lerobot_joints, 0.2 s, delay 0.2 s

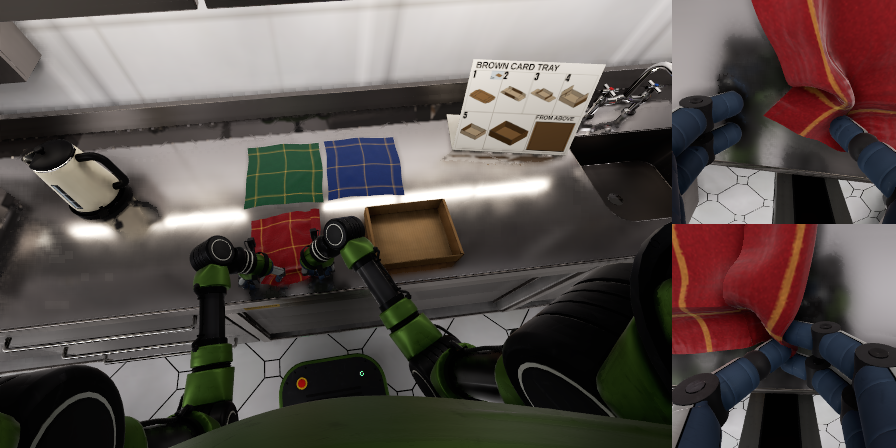R joints -23 -3 99 38 -83 107, 407 -5 23, 0 0 -100, 11 -99 0, 0, tips 0 -3 144, 12 7 145, -12 3 146. L joints 1 -9 103 40 -92 94, 408 155 17, 1 0 -100, 4 -100 0, 58, tips 0 40 145, 12 -35 146, -12 -36 146. Torso joints 785. Base. Camera 97 -10 873, 48 -7 -88, -15 -99 0
{"right_j1.pos": -23.5, "right_j2.pos": -2.9, "right_j3.pos": 98.6, "right_j4.pos": 38.3, "right_j5.pos": -83.2, "right_j6.pos": 106.9, "right_grip.pos": 0, "right_thumb_x.pos": 0.0, "right_thumb_y.pos": -3.5, "right_thumb_z.pos": 144.1, "right_index_x.pos": 11.5, "right_index_y.pos": 7.1, "right_index_z.pos": 145.0, "right_middle_x.pos": -11.5, "right_middle_y.pos": 3.5, "right_middle_z.pos": 146.4, "left_j1.pos": 0.9, "left_j2.pos": -9.0, "left_j3.pos": 103.5, "left_j4.pos": 40.1, "left_j5.pos": -92.5, "left_j6.pos": 93.5, "left_grip.pos": 46, "left_thumb_x.pos": 0.0, "left_thumb_y.pos": 40.0, "left_thumb_z.pos": 145.3, "left_index_x.pos": 11.5, "left_index_y.pos": -35.0, "left_index_z.pos": 146.5, "left_middle_x.pos": -11.5, "left_middle_y.pos": -36.2, "left_middle_z.pos": 146.3, "t1.pos": 785.2, "forward.pos": 0.0, "left.pos": 0.0, "turn_left.pos": 0.0}

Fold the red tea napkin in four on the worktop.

{"right_j1.pos": -23.5, "right_j2.pos": -2.9, "right_j3.pos": 98.6, "right_j4.pos": 38.3, "right_j5.pos": -83.2, "right_j6.pos": 107.0, "right_grip.pos": 0, "right_thumb_x.pos": 0.0, "right_thumb_y.pos": 23.7, "right_thumb_z.pos": 126.6, "right_index_x.pos": 11.5, "right_index_y.pos": -12.6, "right_index_z.pos": 134.6, "right_middle_x.pos": -11.5, "right_middle_y.pos": -19.7, "right_middle_z.pos": 132.7, "left_j1.pos": 2.2, "left_j2.pos": -8.8, "left_j3.pos": 103.2, "left_j4.pos": 40.0, "left_j5.pos": -93.2, "left_j6.pos": 92.4, "left_grip.pos": 45, "left_thumb_x.pos": 0.0, "left_thumb_y.pos": 36.5, "left_thumb_z.pos": 145.3, "left_index_x.pos": 11.5, "left_index_y.pos": -38.2, "left_index_z.pos": 147.4, "left_middle_x.pos": -11.5, "left_middle_y.pos": -36.0, "left_middle_z.pos": 146.4, "t1.pos": 785.0, "forward.pos": 0.1, "left.pos": 0.1, "turn_left.pos": 0.0}
